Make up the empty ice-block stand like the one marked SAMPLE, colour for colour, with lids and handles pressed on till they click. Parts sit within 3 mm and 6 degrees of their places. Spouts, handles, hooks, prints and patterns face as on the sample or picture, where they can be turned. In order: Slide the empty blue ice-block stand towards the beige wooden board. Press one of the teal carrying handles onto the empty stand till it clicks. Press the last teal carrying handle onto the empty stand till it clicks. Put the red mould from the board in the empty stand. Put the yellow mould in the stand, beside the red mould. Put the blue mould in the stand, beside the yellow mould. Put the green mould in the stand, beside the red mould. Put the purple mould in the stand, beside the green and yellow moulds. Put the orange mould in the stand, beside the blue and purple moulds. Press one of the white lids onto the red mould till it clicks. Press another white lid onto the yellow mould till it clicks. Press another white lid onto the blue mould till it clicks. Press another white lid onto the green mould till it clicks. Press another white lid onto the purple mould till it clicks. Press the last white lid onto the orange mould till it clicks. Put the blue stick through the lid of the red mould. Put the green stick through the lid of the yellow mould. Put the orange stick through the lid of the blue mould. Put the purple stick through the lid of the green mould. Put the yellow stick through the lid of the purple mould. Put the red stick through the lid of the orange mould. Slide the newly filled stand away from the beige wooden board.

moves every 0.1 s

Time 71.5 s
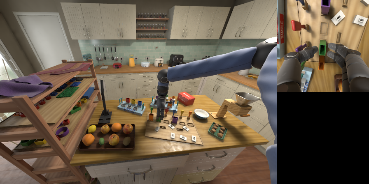C530 R541640395501600501484501401029t500474677i515525678m485525678e628512346 E495530

Rt500505500i500495500m500495500
Rt500505500i500496500m500495500
Rt500505500i500496500m500495500
Rt500505500i500495500m500495500
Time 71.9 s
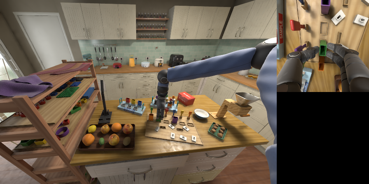C530 R541640395501600501484501401019t500479677i515521678m485520678e628513346 E495530

Rt500501500m500495500
Rt500502499i500499499m500498499
R500498499t500507497i500497498m500495498
R499493499t500512495i500494497m500493497e501496498
